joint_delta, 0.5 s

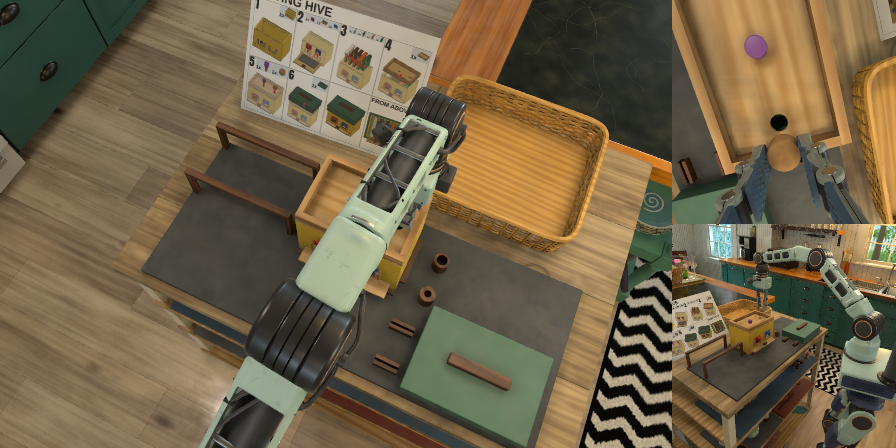R joints 25 47 9 56 -7 77 -93, 623 -229 229, 0 -1 -100, 97 -26 0, 30. Torso joints 442. Base. Camera 160 -181 1131, 41 8 -91, 18 -98 0

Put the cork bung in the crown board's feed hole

R493502503546503451513470 B500500500
